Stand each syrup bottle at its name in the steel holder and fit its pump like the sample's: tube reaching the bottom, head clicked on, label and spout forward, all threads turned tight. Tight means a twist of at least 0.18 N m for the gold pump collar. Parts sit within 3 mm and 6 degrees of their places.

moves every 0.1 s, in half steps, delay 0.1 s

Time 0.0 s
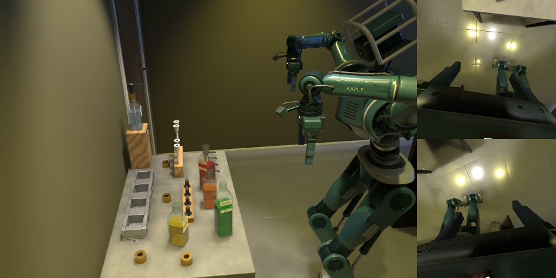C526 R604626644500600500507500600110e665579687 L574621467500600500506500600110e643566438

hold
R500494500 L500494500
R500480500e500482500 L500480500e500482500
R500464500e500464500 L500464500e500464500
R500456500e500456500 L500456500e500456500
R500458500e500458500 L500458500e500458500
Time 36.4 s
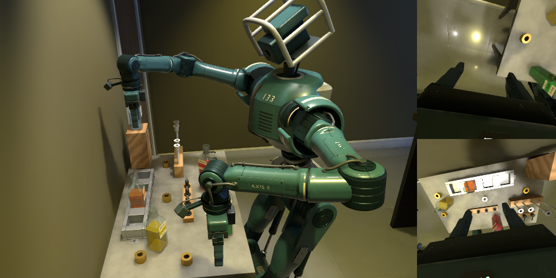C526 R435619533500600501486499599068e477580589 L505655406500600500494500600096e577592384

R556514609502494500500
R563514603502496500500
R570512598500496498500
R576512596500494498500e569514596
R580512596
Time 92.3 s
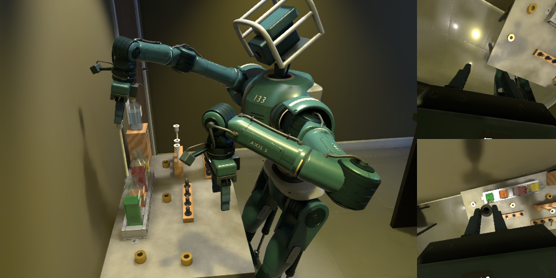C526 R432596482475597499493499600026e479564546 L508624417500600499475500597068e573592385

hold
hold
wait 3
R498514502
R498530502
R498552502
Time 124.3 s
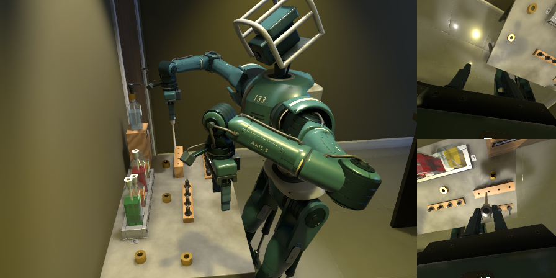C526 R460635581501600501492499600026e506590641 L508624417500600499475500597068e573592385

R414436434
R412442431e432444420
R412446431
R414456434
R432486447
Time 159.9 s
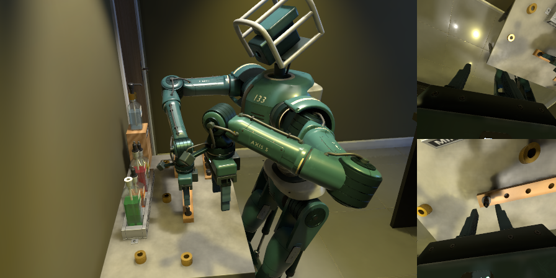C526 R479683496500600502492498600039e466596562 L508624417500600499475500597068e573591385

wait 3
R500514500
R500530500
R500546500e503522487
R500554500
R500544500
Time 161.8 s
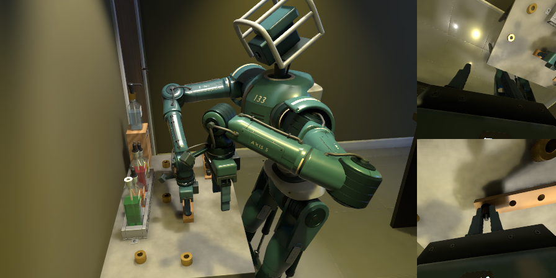C526 R479696496500600502492498600015e467604559 L508624417500600499475500597068e573591385

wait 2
R500488500
R500474500
R500460500
R496448499
R478428494e499452513
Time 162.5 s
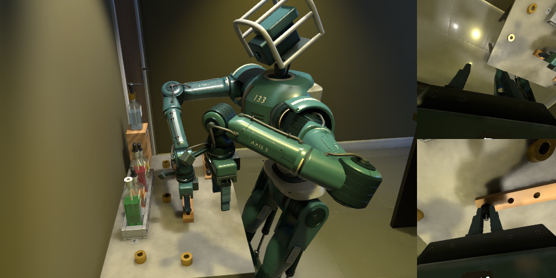C526 R479690496500600501492499600015e466601561 L508624417500600499475500597068e573591385

R459410488
R441402480
R426400477
R417400477
R417402475e509462484
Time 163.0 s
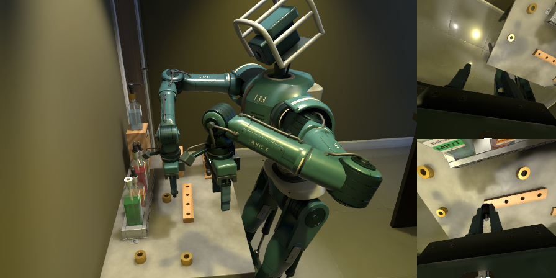C526 R466666492500600502492498600015e467589563 L508624417500600499475500597068e573591385

R417402475e512462471
R417404473
R417408475
R419418476
R435452481
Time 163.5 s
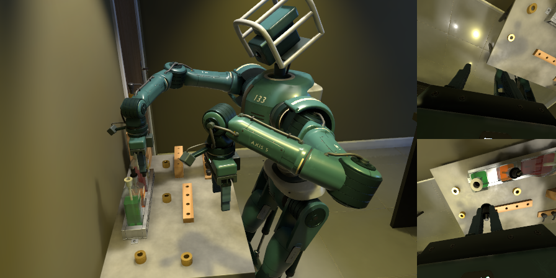C526 R441637485501600502492498600015e471580551 L508624417500600499475501597068e573591385

R452488486
R474514491
R491524498
R498518500
hold
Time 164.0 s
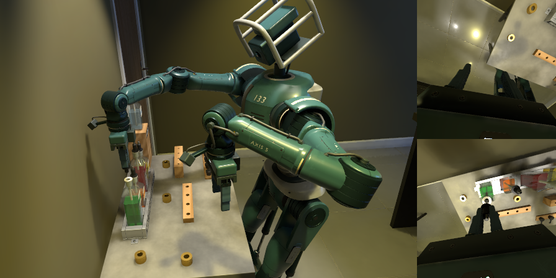C526 R432636483500600502492498600015e472583545 L508624417500600499475500597068e573591385

R500502500
hold
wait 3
R500502500
R500506500
R500510500
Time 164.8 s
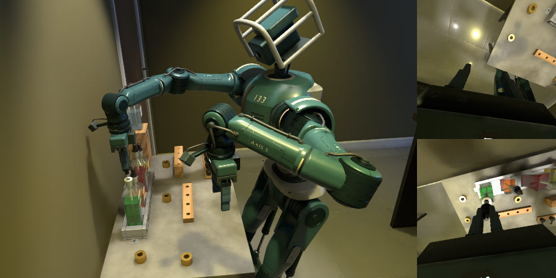C526 R432637483500600502492498600015e472583545 L508624417500600499475500597068e573591385

R498510500
R498510500
R500510500
R502510502
R500510500
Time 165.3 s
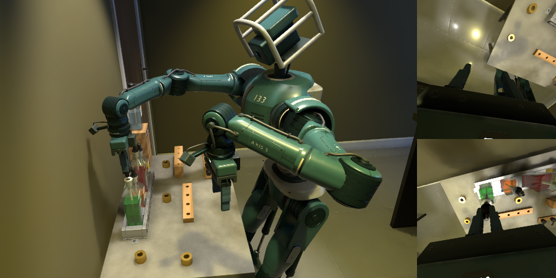C526 R432640483500600502492498600015e472585545 L508624417500600499475500597068e573591385

R500510500
R502512500
R500510500e500500502
R500510500e502494500
R500508498e502498502
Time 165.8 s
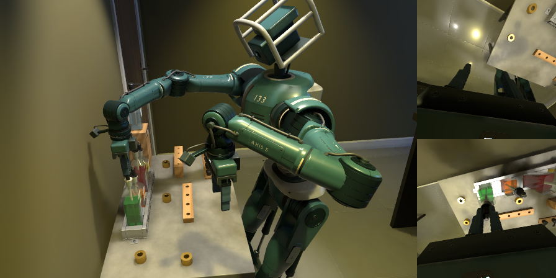C526 R432643483500600502492498600015e472585545 L508624417500600499475500597068e573591385

R500510500e498508502
R500510500e498508502
R500510500
R500510500
R500510500
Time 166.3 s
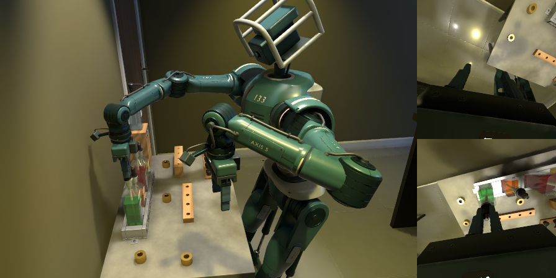C526 R432646483500600502492498600015e471587545 L508624417500600499475500597068e573591385

R500508500
hold
hold
R500502500500500500514
hold
hold
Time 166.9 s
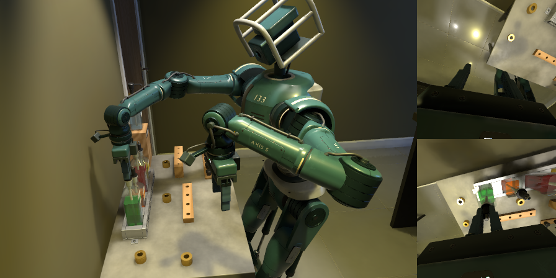C526 R432647483500600502492498600018e471587546 L508624417500600499475500597068e573591385

hold
hold
hold
R500482500500500500524
R500460500
R501430506
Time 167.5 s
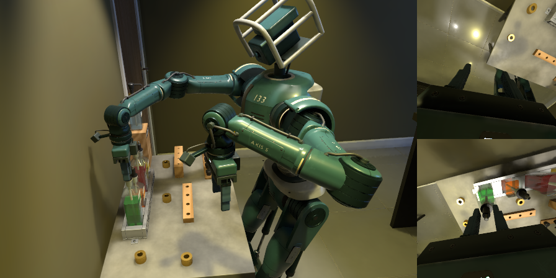C526 R432645483500600502492498600029e471587546 L508624417500600499475500597068e573591385

R501408516
R505416542500498500500e497450546
R509440572500496500500e489452582
R511476600500494500500e483468614
R513508618500492498500
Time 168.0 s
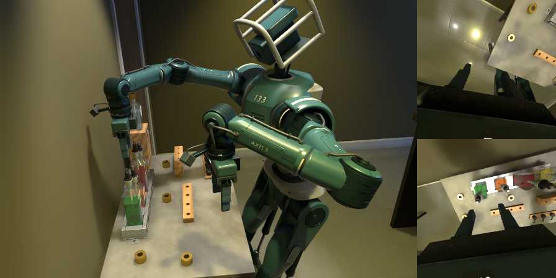C526 R433626492500600502491498600053e471575556 L508624417500600500475500597068e573591385

R514532622500492498500
R515546619500492498500
R515556618502490500500e510520616
R514560616502490500500e519522608
R515562611502490498500e524532603
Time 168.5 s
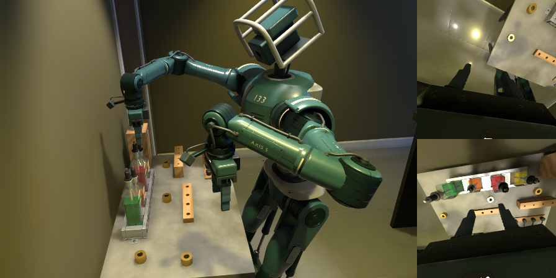C526 R438634524500600501483499598053e470577591 L508624417500600500475500597068e573591385

R515564609500490498500e531534598
R513566610500490500500e538532590
R513566610502492500500
R515566607502492500500
R515566607500490500500
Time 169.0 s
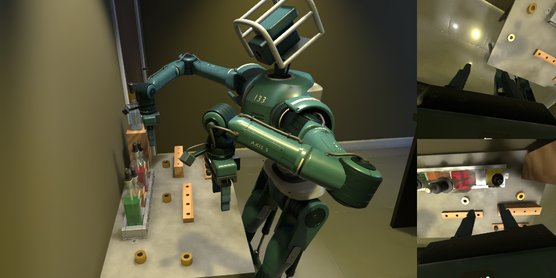C526 R443652554500600501473499596053e480586617 L508624417500600500475500597068e573591385

R512568606500490500500
R512574604502492500500
R512582596502492500500e551524546
R510588586500494500500e540520532
R507588564500496500500
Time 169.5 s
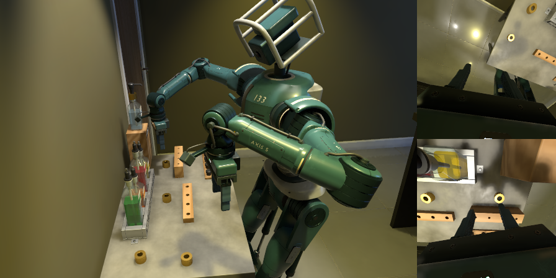C526 R447674585501600501464499593053e497597636 L508624417500600500475500597068e573591385

R504584540
R502562518
R499536504
R500516498
hold
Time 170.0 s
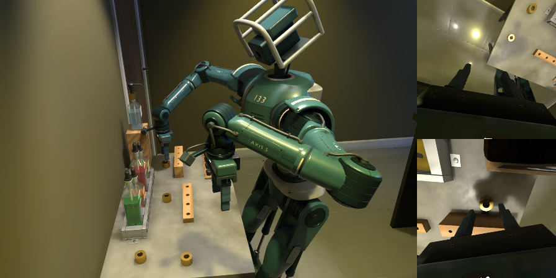C526 R448691592501600501463499593053e497600636 L508624417500600499475500597068e573591385

hold
hold
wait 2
R500510500
R500524500
R500536500
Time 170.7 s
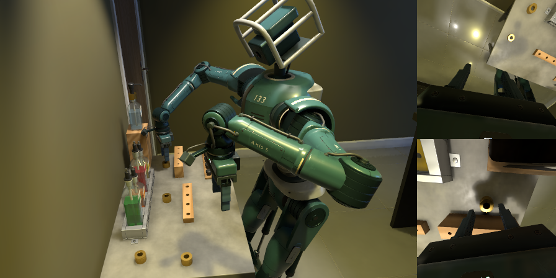C526 R449692592501600501463499593053e496601636 L508624417500600499475500597068e573591385

R500542500
R498536500
R500524500
R500510500
hold
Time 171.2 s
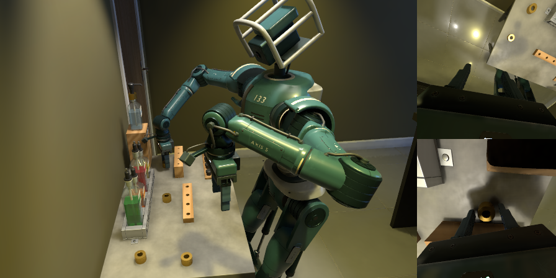C526 R449701592501600501463499593053e493604633 L508624417500600499475500597068e573591385

R500500500
hold
R500500500500500500472
hold
hold
hold
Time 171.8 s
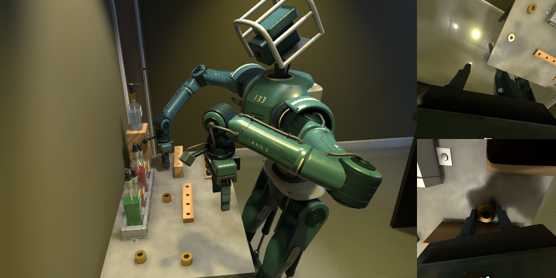C526 R449702592501600501463499593036e493604633 L508624417500600499475500597068e573591385

hold
hold
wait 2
R500486500
R500468500500496500500
R503442495500486500500
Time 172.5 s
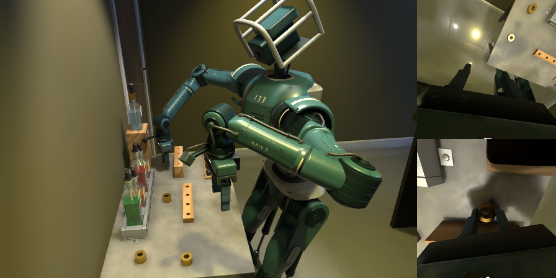C526 R449699592501600501463499593035e494604634 L508624417500600499475500597068e573591385

R506422489500470500500e518474517
R508414480500446500500e515474513
R513418473502428500500e512480508
R515428466502420500500e502480500
R516436462500418498500
